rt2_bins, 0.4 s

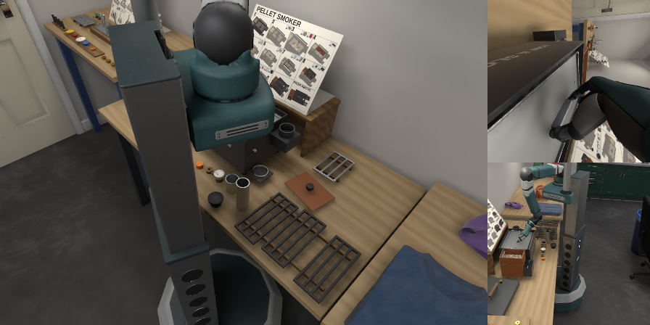R 233 394 925, 67 29 -69, -39 92 0, 43, tips 17 7 125, 16 85 125, 6 45 63. Base. Camera -118 -568 1658, 26 66 -70, 93 -36 1

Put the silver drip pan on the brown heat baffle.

0 128 129 121 128 128 128 180 128 128 128 128 128 128 128 128 128 128 128 128
